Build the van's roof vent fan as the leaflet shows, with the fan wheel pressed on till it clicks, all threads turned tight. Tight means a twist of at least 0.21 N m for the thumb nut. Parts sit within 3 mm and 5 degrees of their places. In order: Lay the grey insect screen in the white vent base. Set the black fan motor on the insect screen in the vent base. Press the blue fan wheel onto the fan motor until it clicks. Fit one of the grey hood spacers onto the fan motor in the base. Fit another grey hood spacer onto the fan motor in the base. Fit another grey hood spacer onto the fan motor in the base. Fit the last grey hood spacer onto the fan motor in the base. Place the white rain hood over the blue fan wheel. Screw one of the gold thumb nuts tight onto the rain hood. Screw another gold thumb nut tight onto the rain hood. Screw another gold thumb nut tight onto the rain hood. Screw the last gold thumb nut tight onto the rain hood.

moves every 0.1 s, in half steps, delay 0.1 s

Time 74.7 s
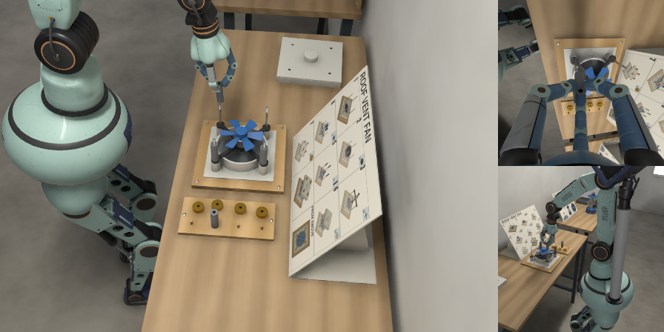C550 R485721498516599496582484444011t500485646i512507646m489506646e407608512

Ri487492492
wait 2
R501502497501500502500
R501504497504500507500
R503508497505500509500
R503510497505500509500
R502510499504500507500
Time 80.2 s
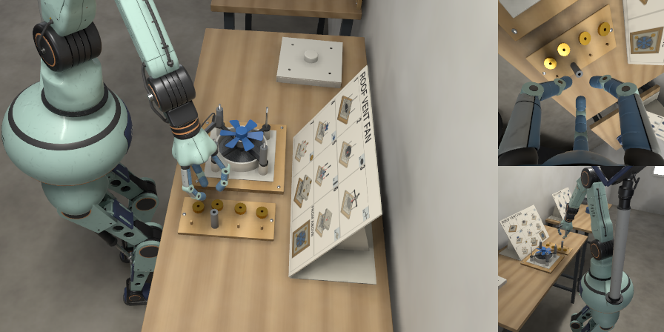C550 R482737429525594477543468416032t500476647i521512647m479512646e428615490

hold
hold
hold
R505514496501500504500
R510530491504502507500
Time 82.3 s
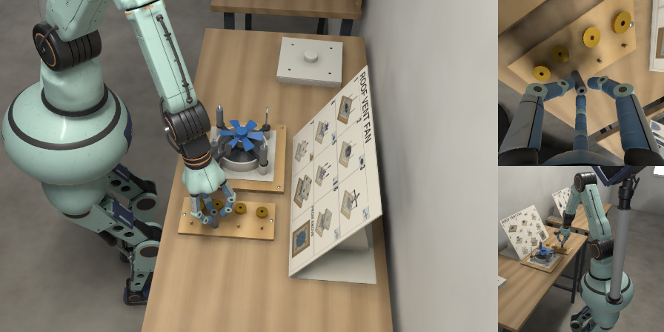C550 R484753426519596482544475414023t500481647i517510647m482510646e440624478

Rt500505500i495497500m504498500
Rt500505500i495497500m504498500
Rt500503500i495497500m504497500
Rt500504498i494497497m506497497
Rt500508495i488493492m512493493
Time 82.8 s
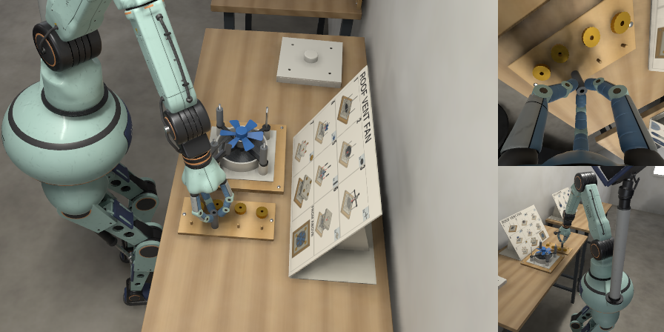C550 R484753426519596482544475414014t500486647i513507648m486508647e440624478

R500498500t500513492i483491488m517490489
R500482500t500512493i484491490m516491490
R501464504500498500500i485492491
R510456524500494500500
R523454547501490502500i486493491
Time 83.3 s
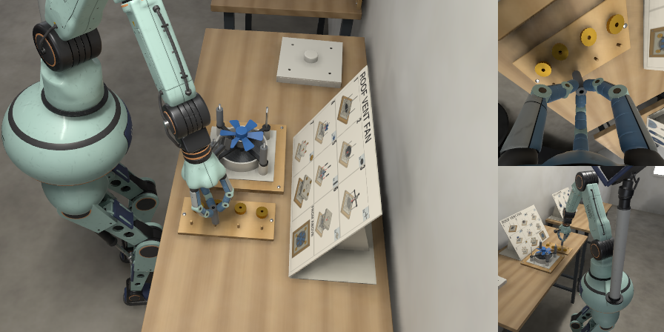C550 R485748427519596482545475414011t500487646i511506646m486507646e438622480

R532460570501486502500
R539464584503484501500
R541466590503482501500
R541466592503480501500
R541466592503480501500
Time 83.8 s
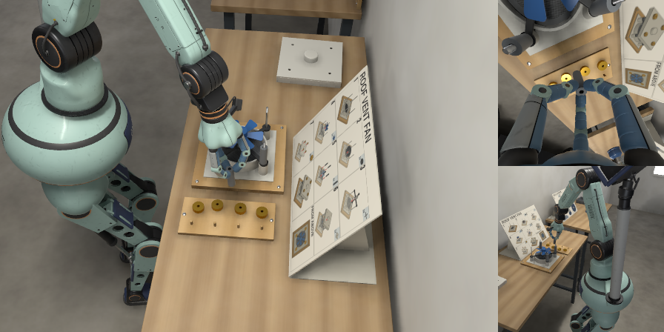C550 R494737448520597485557476422011t500487646i511506646m487507646e433616494

R541466590503482501500
R541466592503482501500
R541466590503482501500
R543466589503480501500
R543466591503480501500
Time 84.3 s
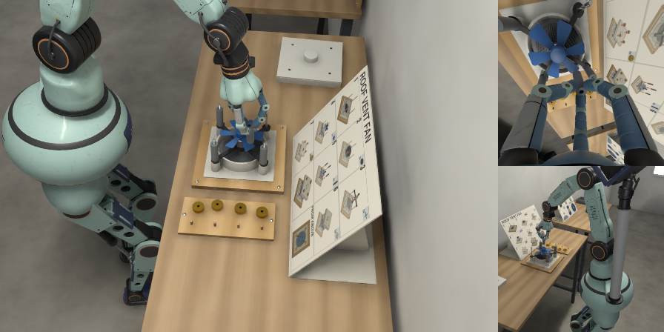C550 R505728473521597489570478433011t500487646i511506646m487507646e429613504

R542468587503482501500
R538472580503484501500
R527484561503486501500
R516498537502492499500
R510502518502496499500
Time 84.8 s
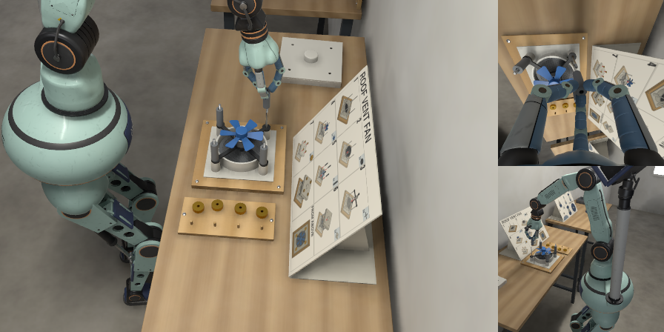C550 R514721494521598493580479444011t500487646i511506646m487507646e429613509

hold
Rt500511495i486494493m516491490
hold
hold
hold
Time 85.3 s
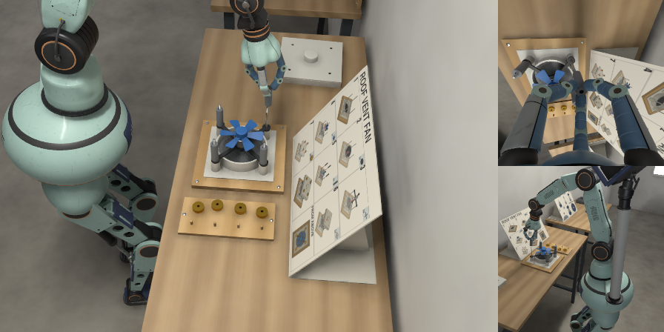C550 R515721495521598494581480444011t500487646i511506646m487507646e430614509

Rt500507496i490496495m511493493
hold
hold
R500502500498500501500m512494494
R501504502497500503500
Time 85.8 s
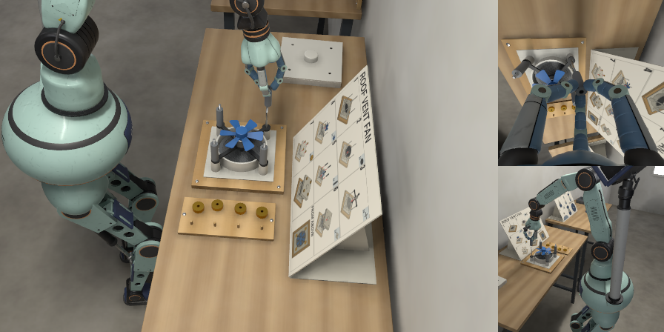C550 R515721495521598494581479444012t500487646i511507646m486507646e430614509

R501508504497500505500
R499510503497500505500
R499510503
R501510502
R500510500
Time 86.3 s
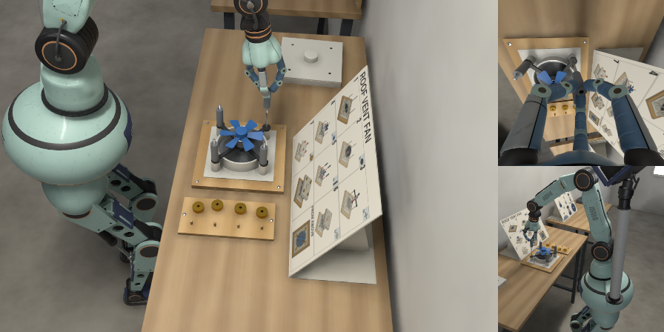C550 R515724496518598492581481445012t500487646i511507646m486507646e432614510

R500510500
R500510500
R500510500
R500508500
hold
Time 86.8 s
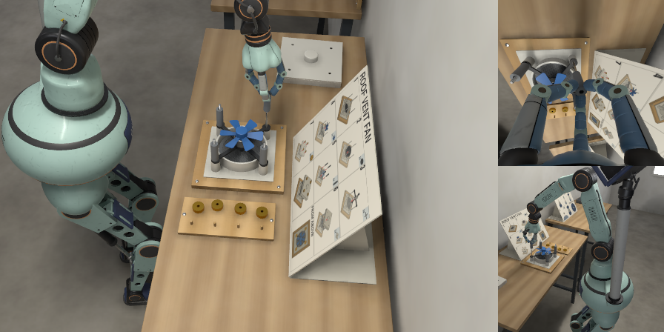C550 R515726496518598492581481445012t500487646i511507646m486507646e434615509

hold
hold
R500520500
R500542500
R500556500t499507497i491495496
R500558500
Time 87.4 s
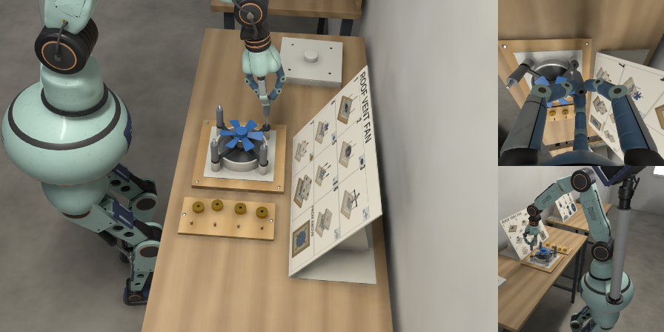C550 R515731496518598492581481445012t500487646i511507646m486507646e437616509

R498548501
R500530500500500500500t499508496i490495494m513494493
R500514500t499508497i491496495
Rt499508496
Rt499508496
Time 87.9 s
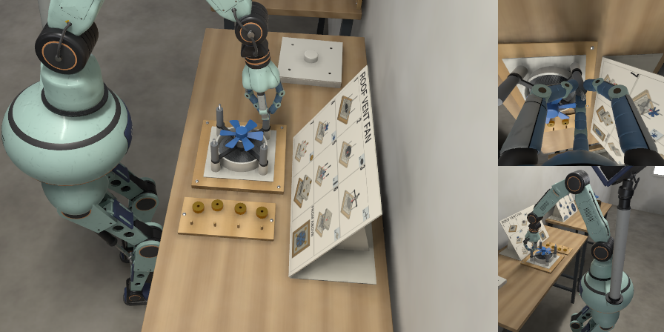C550 R515742496517598492581481445012t500487646i512506646m486507646e443620509

hold
Rt499505497i493496496m509495495
Rt500502500i497499499m503498499
Rt500499500i501501500m499500500
Rt500497500i503502500m497502500
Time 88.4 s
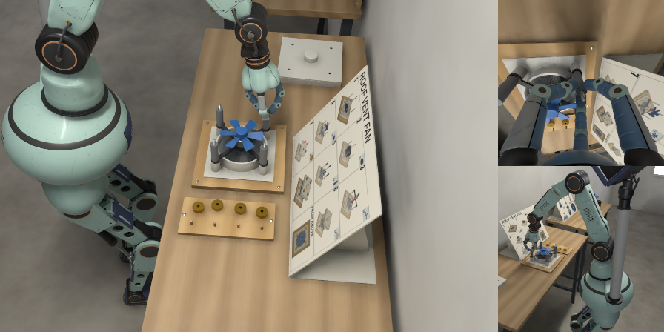C550 R515742496518598492581481445012t500486646i512507646m486508646e443620509

Rt500495500i504503500m496503500
Rt500481500i516509500m485509500
Rt500481500i516509500m485509500
Rt500486500m489506500
hold
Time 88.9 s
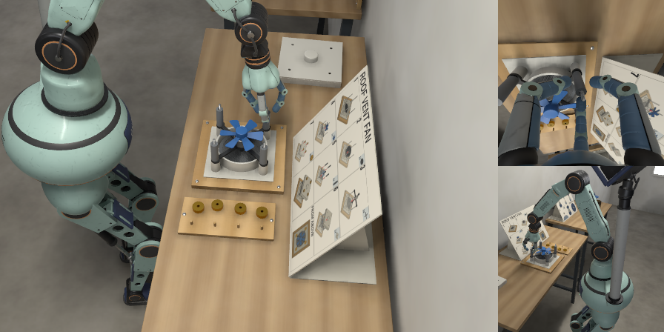C550 R515742496518598492581481445041t500471646i524514646m475515646e443620509

hold
R500498500
R500482500
R501466502
R504454511501500497500
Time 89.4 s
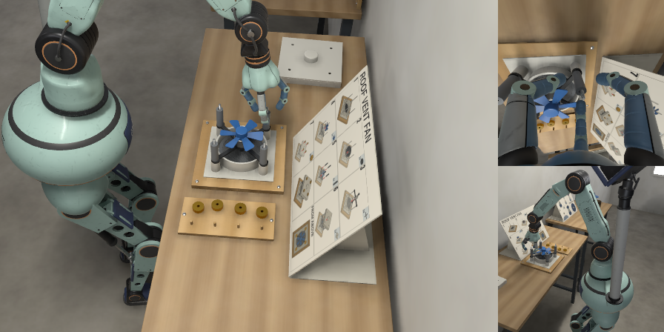C550 R515740496518598492581481445053t500465646i530517646m470517646e442619509

R510452524503500495500
R521464552503500489500
R533478580505500484500
R538488593509500481500
R538494595510500480500
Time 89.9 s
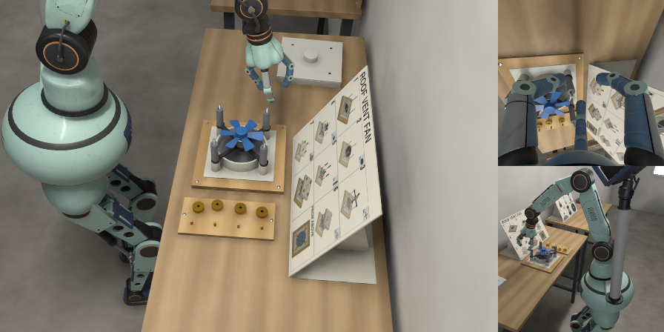C550 R519730507525597494579476444053t500465646i530517646m470517646e436616512

R538506593510500486500
R537518591512500492500
R540526592513500494500
R537526591511500496500
R538524593511500496500
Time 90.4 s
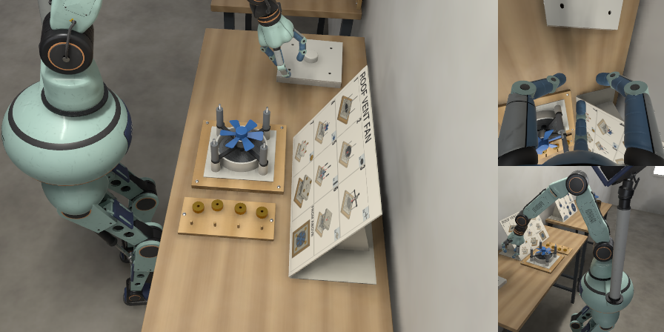C550 R530732533536593503576473441053t500465646i530517646m470517646e442619519

R538524595511500494500
R538526593511498494500
R537526591511498494500
R538524587511500494500
R534522582511500496500
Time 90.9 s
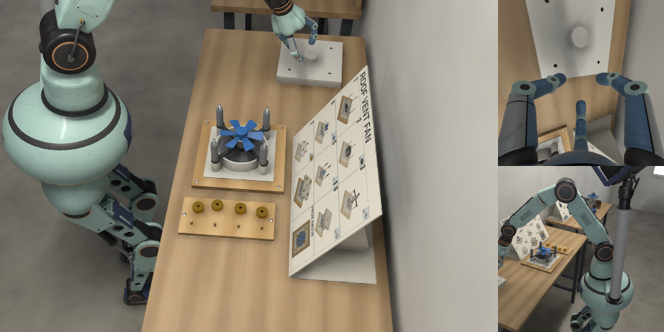C550 R540739559539591512575476439053t500465646i530517646m470517646e452628528

R526518563510500497500
R518514543505500496500
R509506520
hold
hold
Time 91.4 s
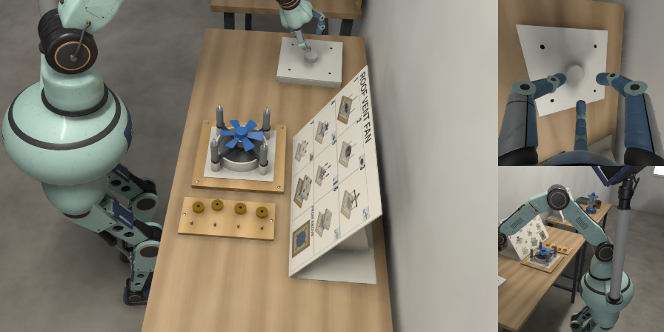C550 R546743574541589517575478437053t500465646i530517646m470517646e458635535

R500500500
hold
hold
hold
R504504501498500507500
R507510502496500514500
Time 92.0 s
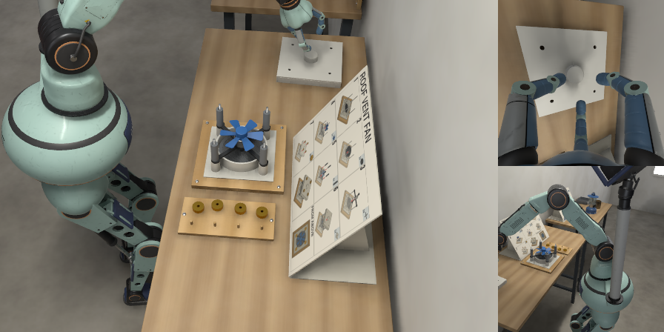C550 R546743574541590517575478437053t500465646i530517646m470517646e458635535

R510516505492500521500
R513518507488500527500
R514522506487500531500
R514524506487500531500
R513524507489500531500
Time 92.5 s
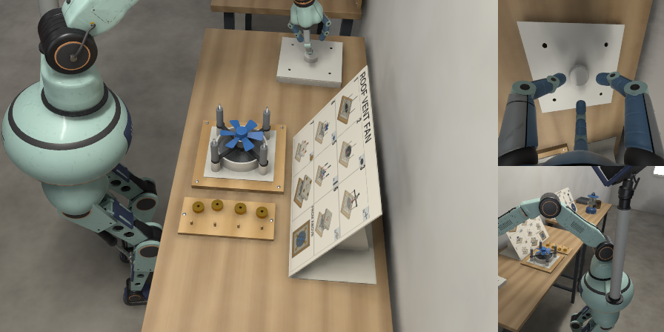C550 R549748575518598508579490439053t500465646i530517646m470517646e466645538

R513526507489500526500
R508532504491500519500
R503536501495500512500
R500534500
R500528500
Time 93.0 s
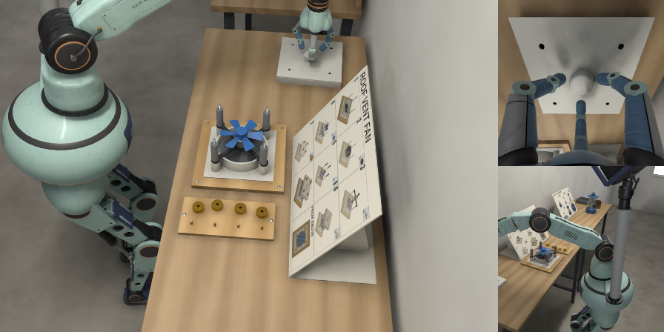C550 R551756576499600501580501440053t500465646i530517646m470517646e476664543

R500516500
hold
hold
R500500500
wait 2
Rt500505500i496498500m504498500
hold
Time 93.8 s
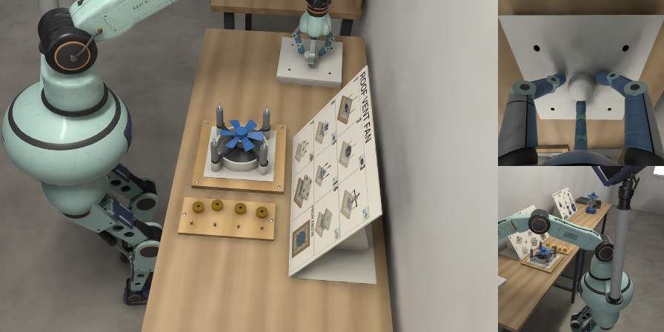C550 R551759576500600501580501439053t500465646i530517646m470517646e477666543

Rt500505500
Rt500505500i496498500m504498500
Rt500505500i496498500
Rt500505500m503498500
Rt500502500i496498500m501499500
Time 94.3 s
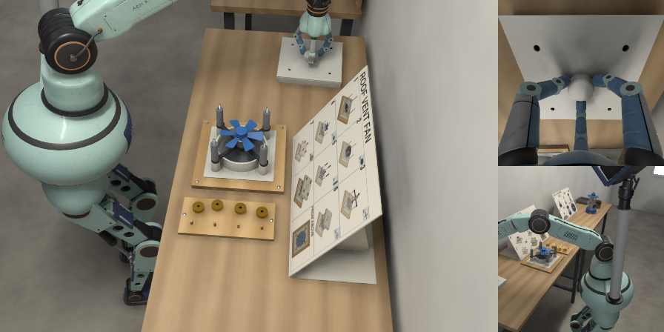C550 R551759576500600501580501439039t500473647i524514646m475515646e477666543

Rt500499500i496498500m499500500
Rt500501500i500499500m501499500
Rt500514495i486492494m515491494
Rt500523490i475486486m527484486
Rt500524488i473485484m528484484
R499492496
R494474489i474484484m527484484
R485456471t500524488i472483482m529482482
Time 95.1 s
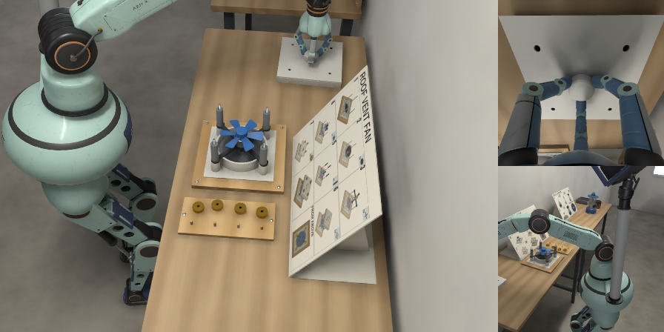C550 R550759576500600501580501439034t500477646i522513646m477514646e476666543

R471448448t500526486i468481478m532480478
R461442430t500529484i465479475m535479475
R459438423500498500500t500529483i465479474m536479474
R459438423
R457438423
